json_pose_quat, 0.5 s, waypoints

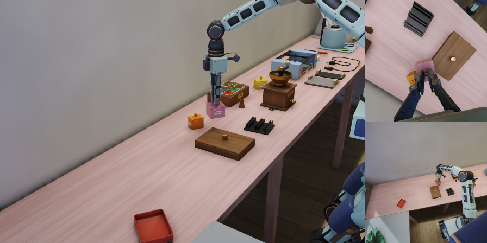R 633 20 932, 0 0 -100, -74 68 0, 12. Base. Camera 5 1295 1504, 48 -77 -43, -86 -52 -3
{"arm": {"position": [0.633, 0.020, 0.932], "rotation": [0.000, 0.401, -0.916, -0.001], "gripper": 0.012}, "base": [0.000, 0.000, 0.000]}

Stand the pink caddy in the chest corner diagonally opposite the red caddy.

{"arm": {"rotation": [0.001, 0.401, -0.916, -0.001], "gripper": 0.000}, "base": [0.016, -0.033, 0.000]}
